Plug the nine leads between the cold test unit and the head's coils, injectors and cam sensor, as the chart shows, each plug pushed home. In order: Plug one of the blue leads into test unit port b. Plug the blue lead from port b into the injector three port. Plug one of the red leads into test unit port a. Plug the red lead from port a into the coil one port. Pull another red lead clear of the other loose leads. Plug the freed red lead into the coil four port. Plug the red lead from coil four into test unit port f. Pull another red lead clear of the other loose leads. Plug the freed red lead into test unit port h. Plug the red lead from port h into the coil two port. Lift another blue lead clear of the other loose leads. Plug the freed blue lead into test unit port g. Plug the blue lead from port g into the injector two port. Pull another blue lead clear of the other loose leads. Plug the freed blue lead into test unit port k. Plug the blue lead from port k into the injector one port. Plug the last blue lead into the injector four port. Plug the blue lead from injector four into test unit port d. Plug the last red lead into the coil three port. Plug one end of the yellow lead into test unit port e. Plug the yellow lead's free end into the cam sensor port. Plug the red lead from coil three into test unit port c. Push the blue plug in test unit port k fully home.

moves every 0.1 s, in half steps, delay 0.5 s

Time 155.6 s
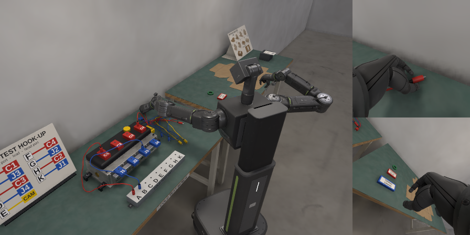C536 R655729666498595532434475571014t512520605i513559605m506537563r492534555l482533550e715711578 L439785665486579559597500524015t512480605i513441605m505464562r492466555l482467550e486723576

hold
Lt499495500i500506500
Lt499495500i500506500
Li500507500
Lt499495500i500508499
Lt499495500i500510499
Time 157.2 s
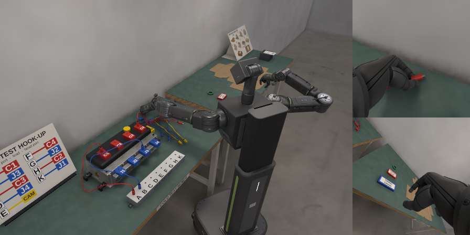C536 R655729666498595532434475571014t512520605i513559605m506537563r492534555l482533550e715711578 L438785665485578560597500524002t513471605i513450606m505464560r492466553l482467549e487724577

L502504497
L502488497m500500498r500499498l500499498e494484501
L502464497
L499434497
L500410496t501484494i503518493m500499498r499499499l500499499
L500398496t501486495i503516494
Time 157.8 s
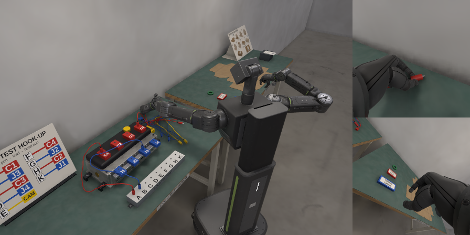C536 R655729666498595532434475571014t512520605i513559605m506537563r492534555l482533550e715711578 L438785666485578560597500524001t513470604i513450606m505463556r492466550l482467545e487724577

L501394498t500488496i502514495
L499392497t501485495i503516494r500499499e483444485
L499392497t501482493i503518493e490442486
L499392497t501484494i503516494
L501396498t501487495i502513495
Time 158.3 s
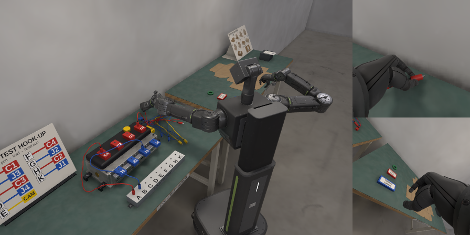C536 R655729666498595532434475571014t512520605i513559605m506537563r492534555l482533550e715711578 L439775666485579560597500524002t513471604i513450606m505463553r492465548l482465543e483716574

L499408497t501488496i502512496
L499424497
L499450497
Li502513496
hold
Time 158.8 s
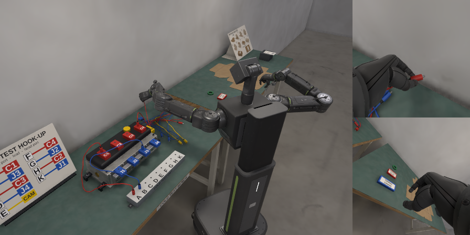C536 R655729666498595532434475571014t512520605i513559605m506537563r492534555l482533550e715711578 L439756665485579560597500524002t513471604i513450606m505462552r491464547l482465543e480707571

hold
hold
hold
hold
B498498502
